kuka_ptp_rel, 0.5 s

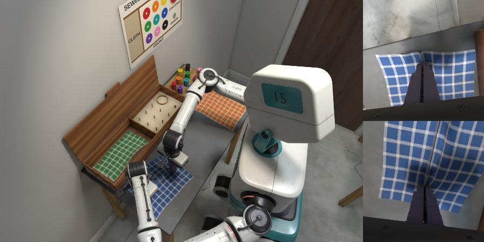R joints 103 3 -101 90 -76 81 14, 397 56 13, 0 0 -100, 95 -32 0, 3. L joints 95 46 -91 102 94 -92 -53, 461 217 20, -1 0 -100, 95 -32 -1, 2. Torso joints 205. Base. Camera 202 528 1107, 19 -55 -81, -94 -34 1

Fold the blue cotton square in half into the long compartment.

R: PTP_REL {A1 0.01, A2 0.05, A3 -0.01, A4 0.01, A5 -0.03, A6 -0.02, A7 -0.03}
R: GRIP(5.1)
L: PTP_REL {A1 -0.10, A2 -0.40, A3 0.21, A4 -1.14, A5 -0.11, A6 0.22, A7 -0.66}
L: GRIP(50.5)
